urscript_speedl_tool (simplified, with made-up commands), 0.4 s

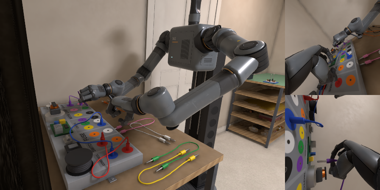R -296 271 787, -89 41 -22, -2 -49 -87, 1, tips 16 33 108, 25 56 109, 6 45 63, -14 42 56. L -90 271 600, -41 87 28, 71 50 -50, 9, tips 17 -28 107, 26 -64 109, 6 -44 75, -13 -40 67. Base. Camera 408, 1 28 96, 100 -4 0

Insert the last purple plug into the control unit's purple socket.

right: speedl(in_tool([0.026, -0.006, 0.020, -0.03, -0.06, -0.05]), a=5)
right: rq_move(255)
right: set_thumb([0.004, 0.018, -0.010])
right: set_index([0.000, -0.016, -0.012])
right: set_middle([0.000, 0.000, 0.000])
right: set_ring([0.000, 0.000, 0.000])
left: speedl(in_tool([0.000, 0.000, 0.000, 0.00, 0.00, 0.00]), a=5)
left: rq_move(229)
left: set_thumb([0.000, 0.000, 0.000])
left: set_index([0.000, 0.000, 0.000])
left: set_middle([0.000, 0.000, 0.000])
left: set_ring([0.000, 0.000, 0.000])
set_base([0.000, 0.000, 0.000])
